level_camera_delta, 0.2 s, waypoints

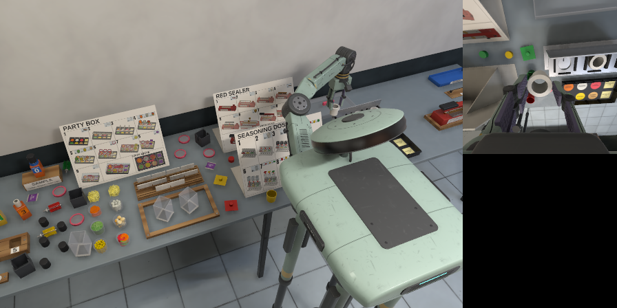R 498 1090 1376, 2 100 -8, 96 0 27, 46. Base. Camera 2107, 0 72 69, 100 0 0

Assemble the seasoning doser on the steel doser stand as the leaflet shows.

R548514520506493502498 B500500500
